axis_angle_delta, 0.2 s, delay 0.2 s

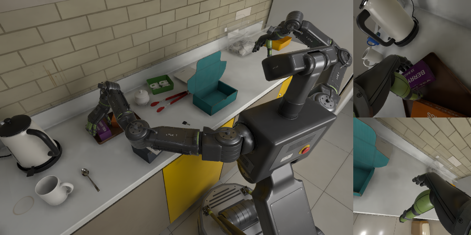R 449 -286 250, 0 0 -100, 100 0 0, 96, tips 15 -12 123, 21 106 124, 4 106 125, -13 107 122, -28 104 102. L 511 622 38, 0 0 -100, 23 -97 0, 74, tips 15 -2 125, 21 -91 125, 4 -91 125, -12 -92 122, -27 -93 108. Base. Camera -271 534 747, 66 -28 -69, -41 -91 -3

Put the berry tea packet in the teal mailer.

right position: 0.0 0.0 0.0
left position: 0.0 0.0 -0.3; gripper: 6.5; thumb: 0.0 -0.4 0.0; index: 0.0 0.6 0.0; middle: 0.0 0.5 0.0; ring: 0.0 0.5 0.0; little: 0.0 0.3 0.1
base: 0.0 0.0 0.0
